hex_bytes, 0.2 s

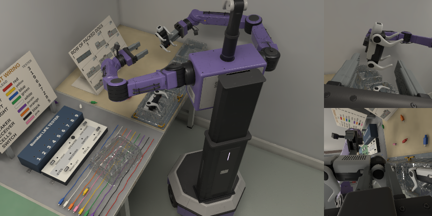R 62 1170 1621, -73 35 -58, 15 92 37, 27. L -93 1138 1493, 81 -18 57, 58 1 -82, 68. Base. Camera 1411, 1 74 68, 100 -2 0

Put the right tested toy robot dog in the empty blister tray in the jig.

8168EE6FB65F7397A4D0E808800788800800800464800800800
